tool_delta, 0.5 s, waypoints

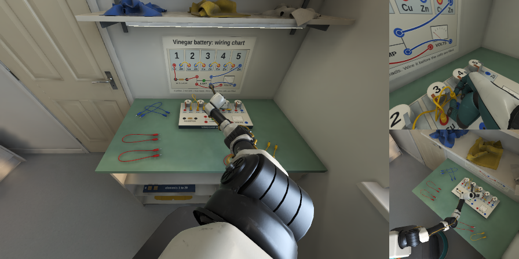R 167 567 795, -29 82 49, 86 0 50, 2, tips 18 34 107, 18 57 108, 6 44 64, -10 43 57, -22 42 52. Base. Head -50 45. Camera 1484, 1 72 70, 100 -1 0

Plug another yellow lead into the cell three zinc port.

R492499508500500500498t500504498i501496498m500500500r500500500l500500500 B500500500
